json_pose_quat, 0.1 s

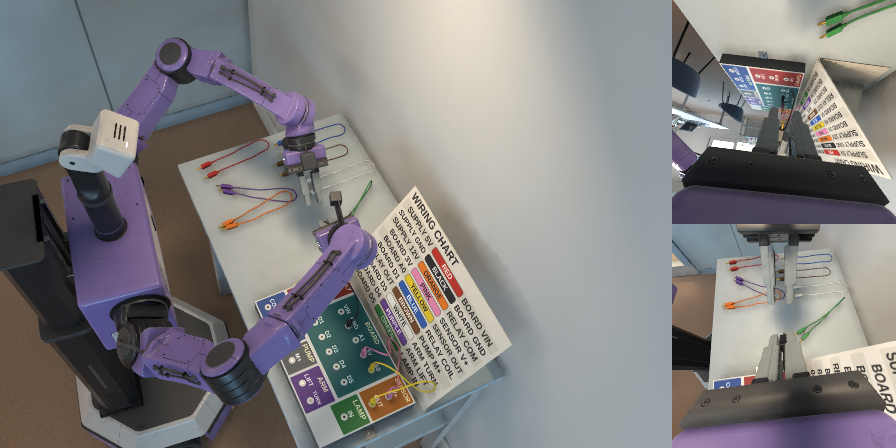R 508 -97 220, 0 71 -71, 98 12 13, 10. L 503 -8 205, 0 -71 -71, 100 0 0, 18. Base. Camera 206 -811 1454, 22 49 -84, 95 -32 6
{"right": {"position": [0.508, -0.097, 0.220], "rotation": [0.244, -0.593, -0.709, -0.295], "gripper": 0.010}, "left": {"position": [0.503, -0.008, 0.205], "rotation": [0.271, 0.653, 0.655, -0.268], "gripper": 0.018}, "base": [0.000, 0.000, 0.000]}

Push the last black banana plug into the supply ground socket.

{"right": {"position": [0.491, -0.121, 0.219], "rotation": [0.149, -0.426, -0.845, -0.288], "gripper": 0.000}, "left": {"position": [0.460, 0.051, 0.213], "rotation": [0.270, 0.653, 0.654, -0.269]}}
